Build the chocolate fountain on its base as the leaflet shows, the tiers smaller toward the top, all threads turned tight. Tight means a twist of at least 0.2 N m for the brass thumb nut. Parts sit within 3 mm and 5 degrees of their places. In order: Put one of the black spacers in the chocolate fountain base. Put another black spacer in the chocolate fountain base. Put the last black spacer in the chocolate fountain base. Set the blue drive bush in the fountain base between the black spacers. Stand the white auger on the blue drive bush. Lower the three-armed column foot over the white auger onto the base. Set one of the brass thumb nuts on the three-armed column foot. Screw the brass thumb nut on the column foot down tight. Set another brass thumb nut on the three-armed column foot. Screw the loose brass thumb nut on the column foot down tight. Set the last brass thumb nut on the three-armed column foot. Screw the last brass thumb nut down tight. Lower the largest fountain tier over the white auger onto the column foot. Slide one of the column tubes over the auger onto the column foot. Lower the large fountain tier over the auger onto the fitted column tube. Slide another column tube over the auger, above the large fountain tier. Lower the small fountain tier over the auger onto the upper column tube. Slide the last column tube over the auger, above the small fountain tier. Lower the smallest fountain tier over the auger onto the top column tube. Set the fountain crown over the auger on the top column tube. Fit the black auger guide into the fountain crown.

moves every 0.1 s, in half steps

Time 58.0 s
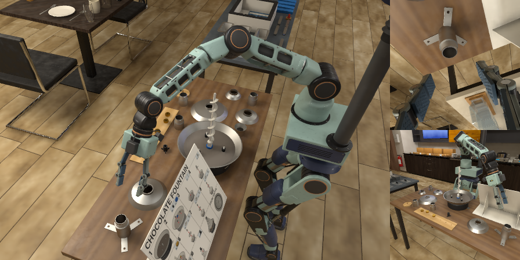C543 R451713403475587457586500449070e535626484

R471576469488512508500
R479562476492506506500
R488548486495504504500
R492532494
R496516498
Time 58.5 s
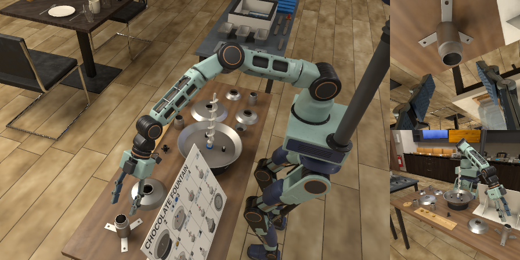C543 R446729397469583453583500444070e531637479

hold
hold
R497518497
R495536494501500502500
R492548491
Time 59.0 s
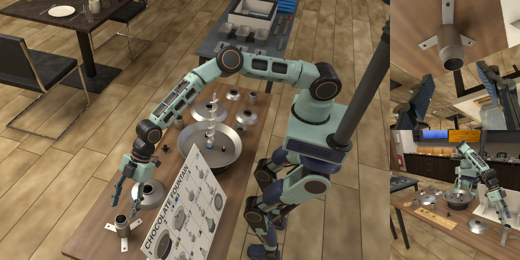C543 R445734397468583454583500444070e531640478

R492546491
R494548492
R494550490
R494550490
R494546492
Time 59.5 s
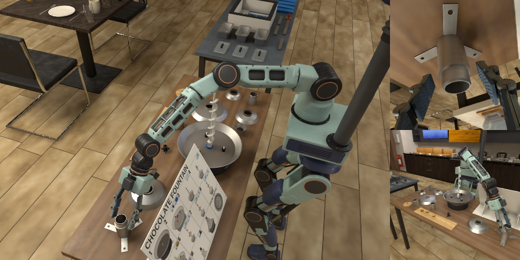C543 R443747394468583454583501444070e530652473

R495536494
R496526495
hold
R500504500
R500500500
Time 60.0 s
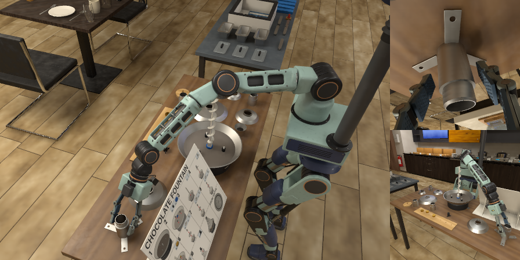C543 R442753393468583454583501444070e530657471

hold
R500500500500500500460
R500500500500500500460
R500500500500500500460
R500500500500500500460
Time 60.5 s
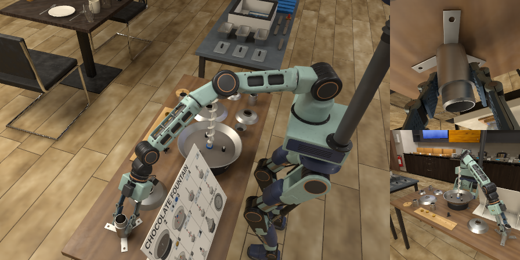C543 R443754393468583454583501444048e530657471

R500500500500500500460
R500500500500502500490
R500496500500502500490
R500478500500500500490e501486510
R500456503e501470517
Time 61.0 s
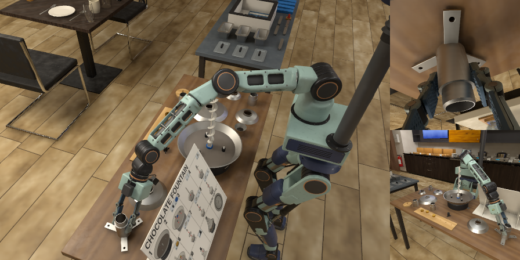C543 R443751393468583454582501443048e529656471

R501426517500508500500e502434524
R507410533500516500500e509398529
R514410544500526500500
R516424547500534500500
R517438541500536500500
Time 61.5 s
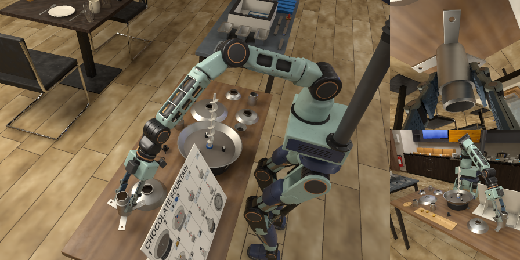C543 R446730403458582462568501426048e534629475

R515446540502536499500
R514452538500538497500
R514452535500538500500
R516452537500538500500
R517452535500538500500
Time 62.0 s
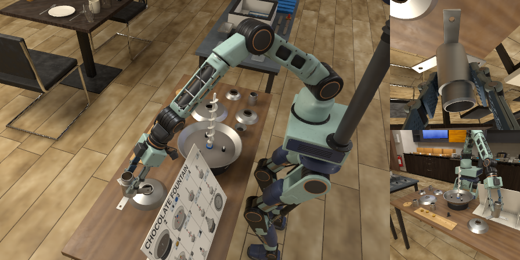C543 R450717413448583479538500407048e546607463

R517454538500538500500
R518454537501538502500
R521454537502538499500
R521454537502536499500
R520456538500536500500
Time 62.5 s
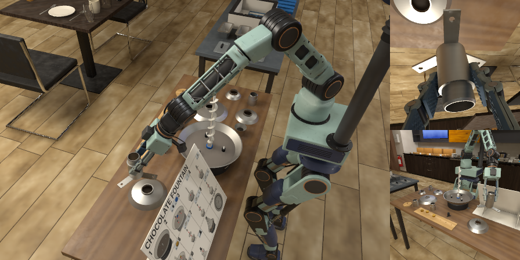C543 R455706423444583497506500400048e560596451

R523458536501538502500
R524458537501538502500
R526458536500538500500
R525458539500538500500
R524458537500536500500
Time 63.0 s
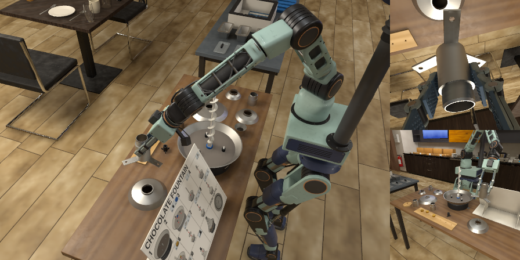C543 R461695433446582516470500404048e571591445

R528458536502536499500
R528460536502538499500
R528458536501538502500
R527460535501536502500
R530460535500538500500
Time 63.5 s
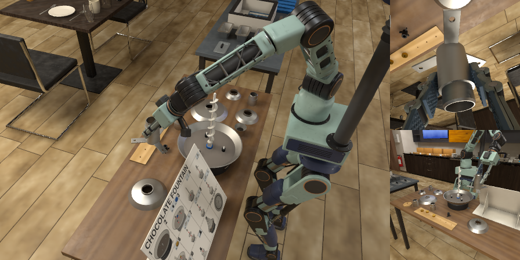C543 R470683444456582536436500423048e577588443

R531460536500538500500
R531460536500536500500
R533462535502538499500
R533462535502538499500
R534464534501536502500
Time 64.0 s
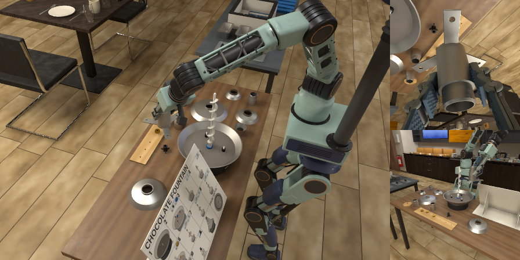C543 R479673453472583549413500451048e579587443

R534462534501538502500
R537462534500538500500
R536466533502536499500
R537464534502536499500
R539466533500538500500
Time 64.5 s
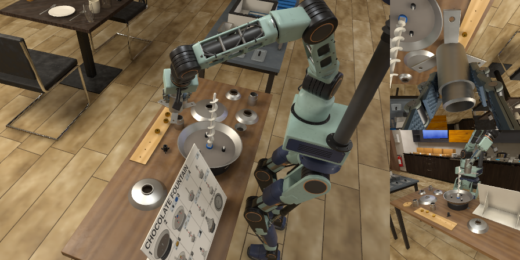C543 R489663463491583556401500484048e579586444

R539466533500538500500
R540466532500538500500
R543468532503538500500
R546470532503538500500
R544472530500536500500
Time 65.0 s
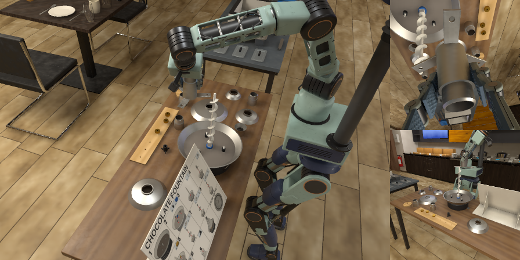C543 R501655471511582556402499521048e579585446

R546472529500536500500
R551476532502538499500
R562480536502538499500
R569488538500534500500
R566508531500524500500
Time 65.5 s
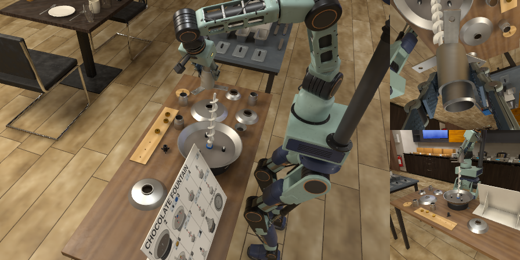C543 R515650480528583549413499550048e583580452

R552528521502516499500
R528536511500508497500
R510530505499504498500
R503516500500502500500
hold
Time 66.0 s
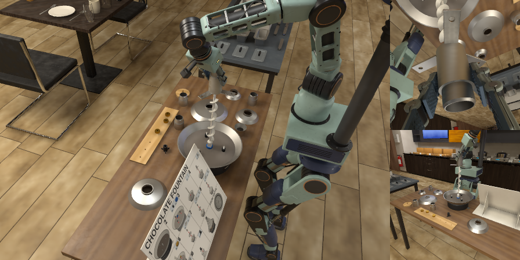C543 R523658483532582547418500557048e586578453

hold
hold
R501514502
R501530502
R500540500
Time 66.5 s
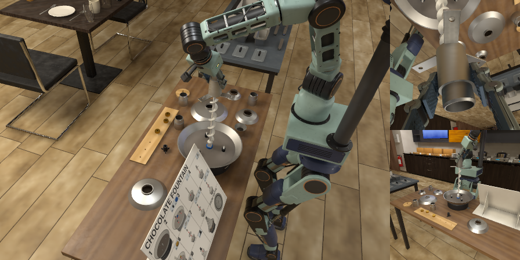C543 R523663483532582547418500557048e585579453

R502544499
R502546499
R502550499
R499562498
R500574500
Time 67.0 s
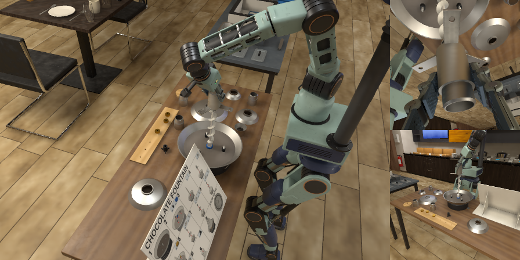C543 R523679483532582547418500557048e581582449

R499578498
R500580500
R500580500
R500578500
R500580497
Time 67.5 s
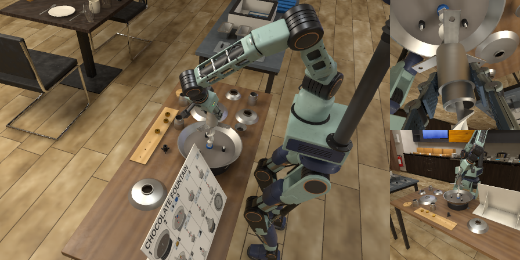C543 R523699483532582547418500557048e572591443

R502580499
R500578500
R499576498
R499564498
R500548500
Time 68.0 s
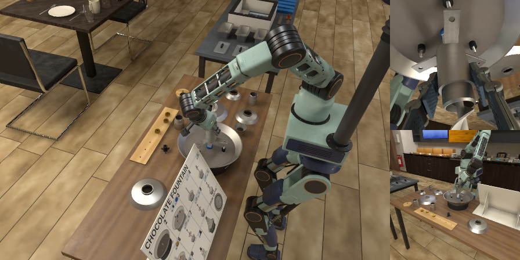C543 R523722483532582547418500557048e563602438

R500526500
R502510499
hold
hold
hold
R499504498
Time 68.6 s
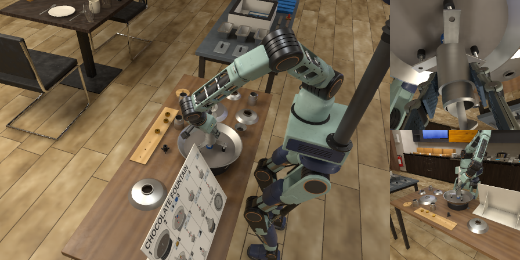C543 R523725483532582547418500557048e561604437

R499512498
R499514498
R499514498
R500516500
R500518500
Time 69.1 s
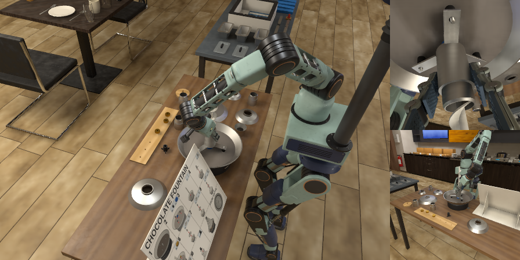C543 R523730483532582547418500557048e559607437

R500510500
hold
R500498500
hold
R500500500500500500512
hold
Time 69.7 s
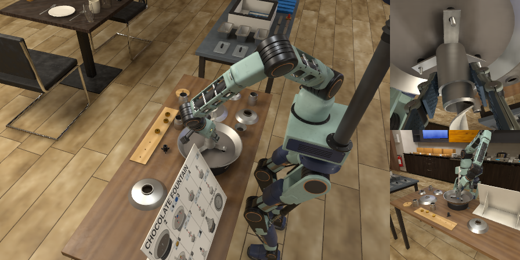C543 R523731483532582547418500557051e558608436

hold
R500500500
R500498500
R494484492
R487468482
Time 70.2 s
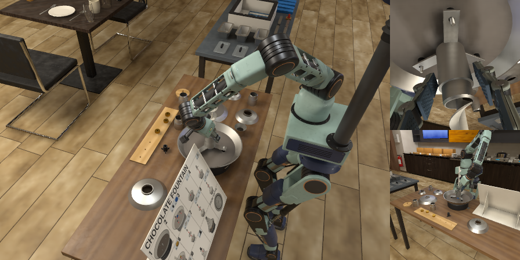C543 R522729482532583547418500557060e559608436

R477452470
R463444463498500501500
R440452467495498504500
R421472478493498504500
R407496493490498506500
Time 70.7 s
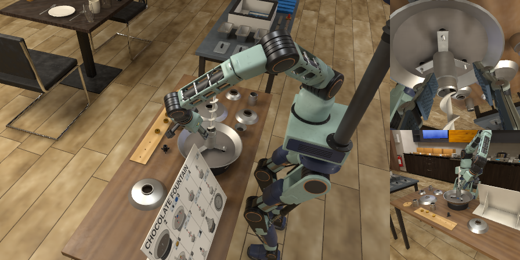C543 R506718474529585543417500556060e559606438

R403514509487496509500
R407528527485494510500
R410536540485494510500
R417542550485496510500
R423546558485496510500
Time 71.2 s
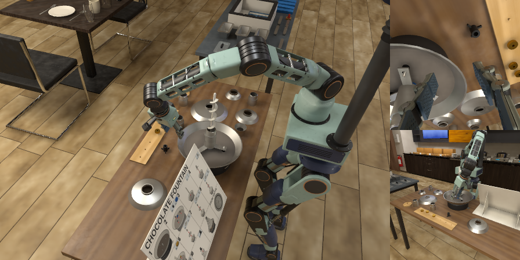C543 R482726484520592533415500552060e545617450

R432548566485494510500
R439548570483494511500
R444550576483494511500
R453550580485494510500
R460548582487496509500
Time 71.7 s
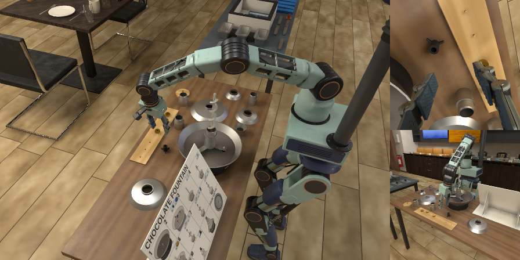C543 R468738502512597522412500548060e535628469

R467546581487496509500
R474540572490496506500
R483534560494498505500
R490524540
R496516527
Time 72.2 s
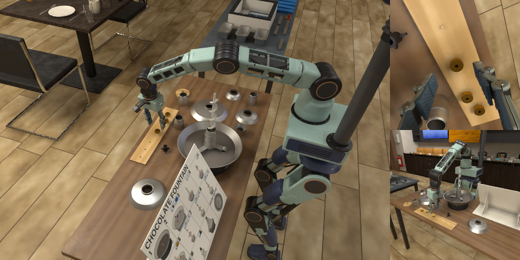C543 R462748520508599514411500546060e531638485

R498508513498500501500
hold
hold
hold
R501500502500500500480
hold
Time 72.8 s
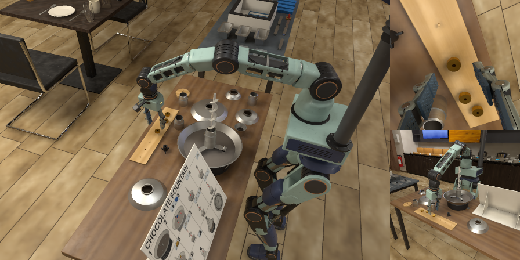C543 R462749521507599513411500546059e531639486

hold
hold
hold
hold
R500510500
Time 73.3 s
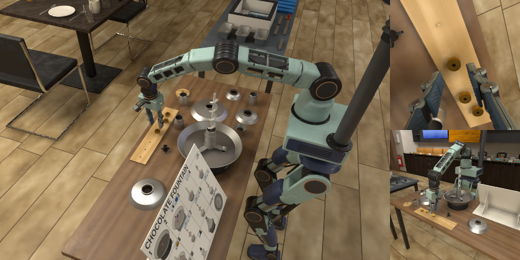C543 R462749522507599513411500546040e531639486

R501526502501498502500
R503536503
R501536502
R501534502
R501528502
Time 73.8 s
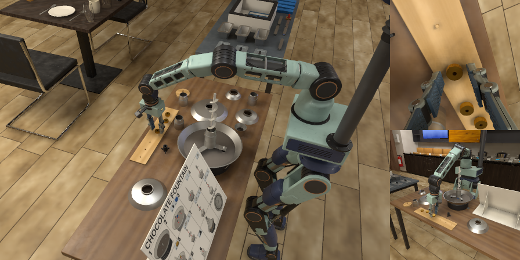C543 R463757522507599514411500546040e530644487

R500518500
R500508500
hold
hold
hold
R500500500500500500482
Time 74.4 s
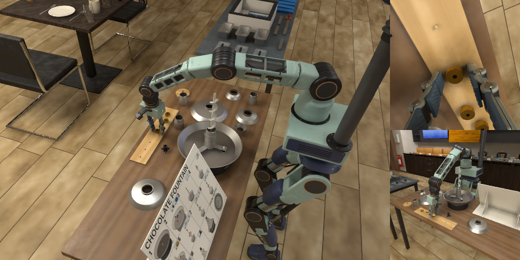C543 R463760522506599514411499546040e530646487

hold
hold
hold
hold
hold
R500488500500500500496
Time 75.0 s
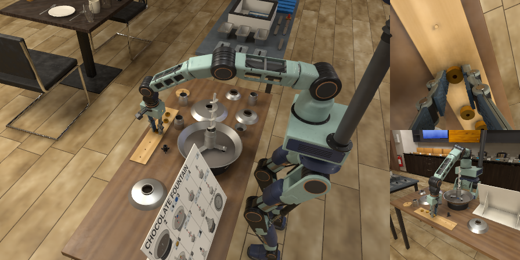C543 R463760522506599514411499546025e530646487

R500468500
R506442492500502500500
R520422480500504500500
R534412466500506500500
R551418451500510497500
